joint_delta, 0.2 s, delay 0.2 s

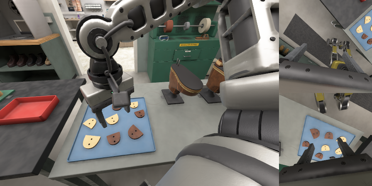R joints 140 34 -121 129 -56 68 -107, 301 -112 1003, 0 0 -100, -7 100 0, 71. L joints 1 131 29 101 138 -105 28, 313 323 1199, 0 0 -100, 0 -100 0, 110. Torso joints 365. Base. Head -38 40. Camera 107 -52 1248, 61 -47 -64, -61 -79 0

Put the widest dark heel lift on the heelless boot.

R365581432549285462520500 L500501501498501499499500 T499 B500500500 E500500
